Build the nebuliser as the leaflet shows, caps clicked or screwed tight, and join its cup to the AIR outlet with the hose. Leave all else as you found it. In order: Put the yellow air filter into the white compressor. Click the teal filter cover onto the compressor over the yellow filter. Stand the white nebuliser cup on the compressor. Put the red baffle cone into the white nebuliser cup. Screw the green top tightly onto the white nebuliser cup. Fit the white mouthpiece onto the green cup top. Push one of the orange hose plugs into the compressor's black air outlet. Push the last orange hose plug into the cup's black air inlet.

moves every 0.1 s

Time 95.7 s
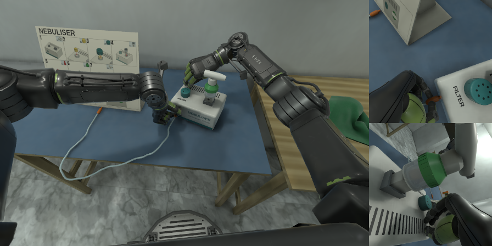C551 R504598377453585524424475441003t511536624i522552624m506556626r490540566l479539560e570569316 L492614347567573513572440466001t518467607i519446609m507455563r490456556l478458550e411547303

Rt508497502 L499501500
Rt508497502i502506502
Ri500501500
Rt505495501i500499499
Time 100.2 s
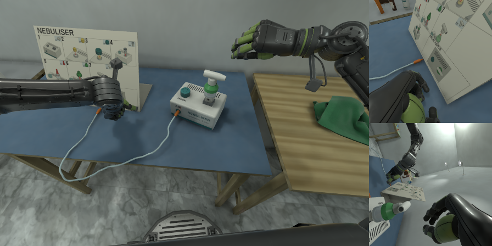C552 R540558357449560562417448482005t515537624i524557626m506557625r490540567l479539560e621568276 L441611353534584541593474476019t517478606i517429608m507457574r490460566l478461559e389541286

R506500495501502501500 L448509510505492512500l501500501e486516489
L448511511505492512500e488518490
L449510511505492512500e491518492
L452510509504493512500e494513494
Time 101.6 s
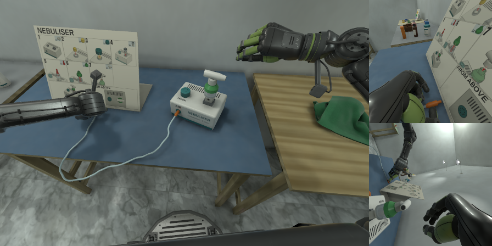C552 R542558356450559563417447483005t515537624i524557626m506557625r490540567l479539560e623568273 L406618360502584554600504491019t517478606i517429608m507457574r490460566l479461560e383551280

hold
hold
L500509499500502500500t501495500i501505500
L500518498500503500500
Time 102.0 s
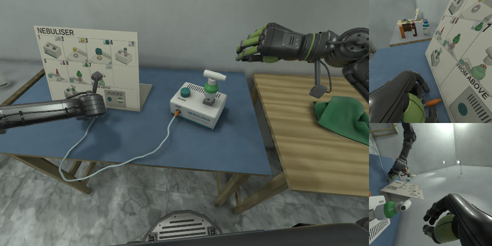C552 R541558356450559563417447483005t515537624i524557626m506557625r490540567l479539560e623568273 L406621360503584554599504489016t517475606i517431608m507457574r490460566l479461560e383552280

L500517498i501505500e499516498
L500509499i500505500e499513498
R500499499 L499504499t500499500i500505500
Lt499503501i500505500
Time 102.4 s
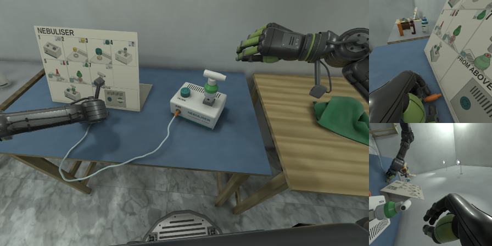C552 R542558356450559563417447483005t515537624i524557626m506557625r490540567l479539560e623568273 L406625360503584554599504489010t518472606i518437608m507457574r490460566l479461560e383557280

Li501505500
Li501505500
Lt499503501i501505500
Li500505500
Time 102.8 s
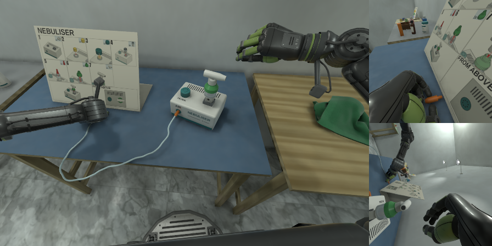C552 R542558356450559563417447483005t515537624i524557626m506557625r490540567l479539560e623568273 L406625360503584554599503489009t518474606i519443608m507457574r490460565l479461560e383557280

Li500505500
Li500505500
Lt499498500i500503498
Lt500489497i502509493m500500498r500499499l500500498
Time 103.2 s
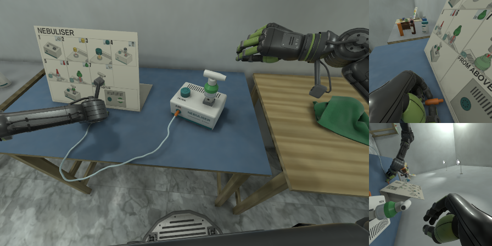C552 R542558356450559563417447483005t515537624i524557626m506557625r490540567l479539560e623568273 L406625360503584554599503489005t518473606i519448607m507457574r490460565l479461560e383557280

Lt501480492i504516487m500500497r500500497
Lt503475487i505521483m500500497l500500497
Lt502476486i505523482m500500497r500500497
R499499499 Lt502476485i506524481m500500497r500500497l501500498
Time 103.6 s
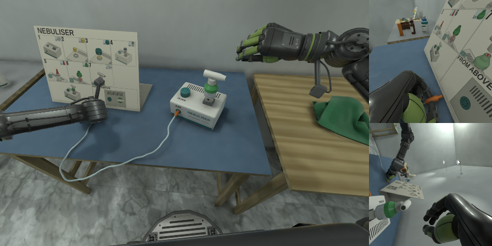C552 R542558356450559563417447483005t515537624i524557626m506557625r490540567l479539560e623568273 L406625360503584554599504488000t519467606i519447608m507457570r491460562l479460557e383557280

Li506525479m500500497l501499498
Lt502477484m500500497r500500497l501499498
L499500499m500500497l500500498
L499493499m500500497r499499497l500500498
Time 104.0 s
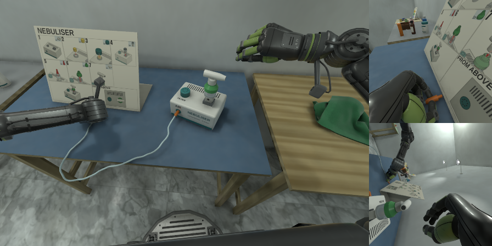C552 R541558356450559563417447484005t515537624i524557626m506557625r490540567l479539560e623568273 L406624360503584554599504488000t519466607i519446609m507457566r491460559l479460554e383557280

L502483499500501499500
L515474498499502496500t501479485i506525480m500499498l500499498
L529471496498504493500t501483488i505522483m500499498r500499498l500499498
L540475493498505492500t500487491i504518487m500499497r500499498e505489507
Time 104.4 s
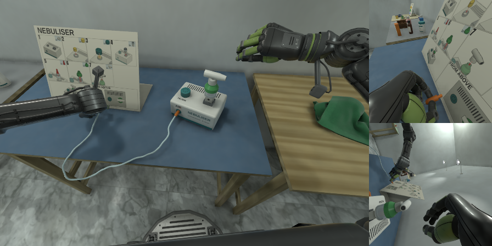C552 R542558356450559563417447483005t515537624i524557626m506557625r490540567l479539560e623568273 L415614359511585552599496484000t519466607i519446609m507456563r490459556l478459552e382553279

Re500500500 L545481491497505492500t500491493i503515490m500499498l500499498e508490510
L548485489497505492500r500498499e512492513
L549487488497505491500m500499500e512495513
L550487488497506491500e514496514
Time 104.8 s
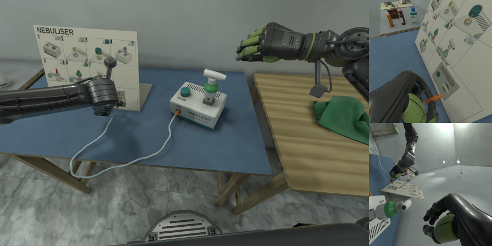C552 R542558356450559563417447484005t515537624i524557626m506557625r490540567l479539560e623568273 L437608354526585547596483478001t519466607i519446609m507455562r490457555l478458550e386549284

L549488488496506491500m500500501l500500501e516495515
L549490488496505491500
L549490488496505492500
L549491488496506492500
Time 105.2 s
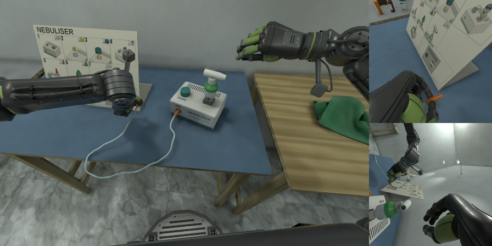C552 R542558356450559563417447483005t515537624i524557626m506557625r490540567l479539560e623568273 L456604350538583540592472472001t519466607i519446609m507455562r490457555l478458551e394548291

L549492488496506491500e522497516
L549492488495505491500
L550492489495505492500
L549494489495505492500
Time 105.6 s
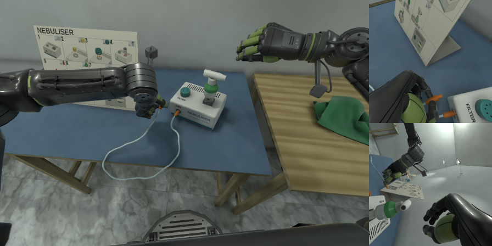C552 R541558356450559563417447484005t515537624i524557626m506557625r490540567l479539560e623568273 L481601344552580530584457467001t519466607i519446609m507455562r490457555l478458551e404548298

L549493489496506492500
L550493489496506492500e531501514
Re499500501 L550495490495505492500e532501512
L549495493495505492500e532502511
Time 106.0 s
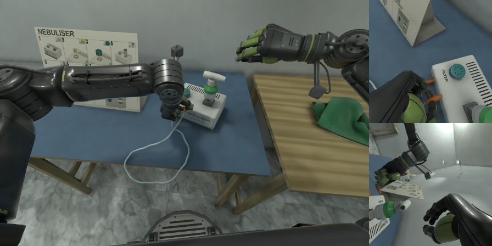C552 R541559356450559563417447483005t515537624i524557626m506557625r490540567l479539560e623568273 L503599340563575519576446465001t519466607i519446609m507455562r490457555l478458551e417549304

L546498495495505493500t499489493i503516489
L534498504497503495500t499491494i503515490
L520502511498502497500
L507502509
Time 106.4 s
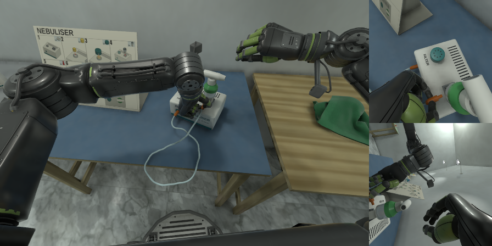C552 R541558356450559563417447484005t515537624i524557626m506557625r490540567l479539560e622568273 L516599341568572513571440464001t519466607i519447609m507455562r490457555l478458551e428551307

hold
L499499499
hold
R497499499499499500500
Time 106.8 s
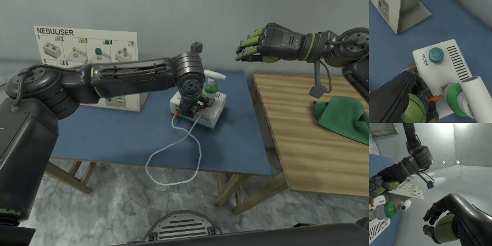C552 R541558356450559563417447483005t515537624i524557626m506557625r490540567l479539560e622568273 L517599342568572513571439464001t519466607i519447609m507455562r490457555l478458551e429552307

R481499499494490496500 L500498500499502501500
R464499498489481492500 L501496501497504502500
R456503499487478489500 L500496502496504502500
R459509498488478489500 L500496502496504502500
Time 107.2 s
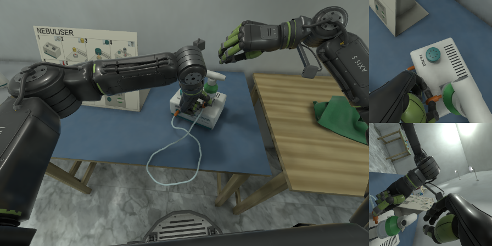C552 R527560355444574538417453469005t515537624i524557626m506557625r490540567l479539560e612568289 L517598343567574506571439463001t519466607i519447609m507455562r490457555l478458551e430551307

R474516497492484492500 L501497502
R489519497496492495500 L502498501499501500500
R498513498498497498500
L500499499
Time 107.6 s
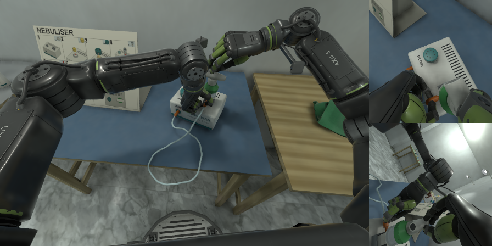C552 R522567354445579527419456462005t515537624i524557626m506557625r490540567l479539560e604568296 L518598343567575504570439463001t519466607i519447609m507455562r490457555l478458551e432551308

hold
Rt500499500i500500499
hold
hold
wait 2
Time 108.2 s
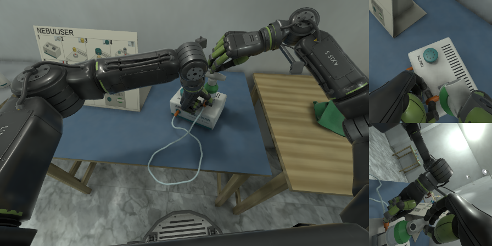C552 R522567354445579527419456462005t515537624i524557625m506557625r490540567l479539560e604568297 L518598343567574504570439463001t519466607i519447609m507455562r490457555l478458551e432551308

hold
R499501499
R499502499 L499499500
R499504499 L500499502
R499506499t501498501 L501499503
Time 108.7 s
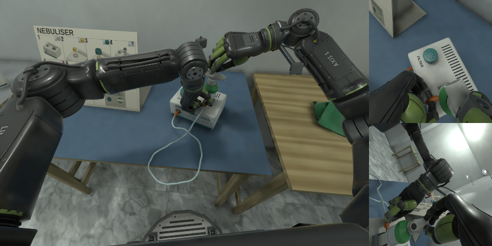C552 R522567354445579527419456462005t514538624i524558625m506557625r490540567l479539560e604569296 L518598344567574504570439463001t519466607i519447609m507455562r490457555l478458551e432551308

R498508499500500499500i500498500 L502498503
R498510499 L502498504
R498512499500500499500i500497500 L503498505501500500500t501489493i504516489
R497513499t503498500 L504498506t501487491i504518486r499500500
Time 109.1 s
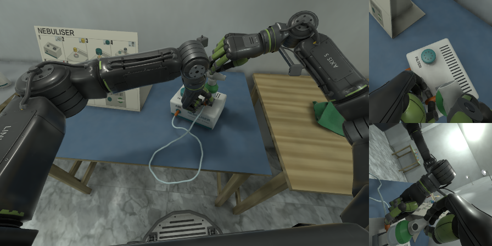C552 R522568354444578528419456462006t513537624i524558625m506557625r490540567l479539560e605569297 L519598346566575504570439463001t518466607i519446609m507455562r490457555l478458551e434551308

R497514499t504499500 L505497507t502484490i505521484
R497515500t505499500 L505497508t502482488i505523482
Rt506499501i500497500 L505497508t503480486i506524479
L506496509t504478484i507526476
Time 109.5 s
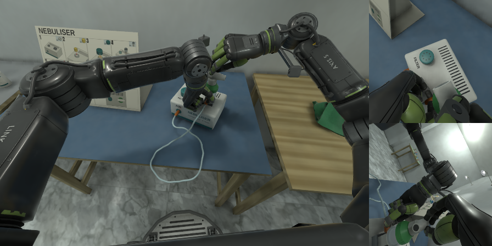C551 R522568354444578529419455462007t512536624i523557626m506557625r490540567l479539560e605570297 L520598347566575504571440463000t517466606i519446609m507455562r489457555l478458551e436551309

Rt507500501i501497500 L506496509t504478484i507526477
R498515500 L506496510
Rt508501500
R498515501t509502500 L505497509
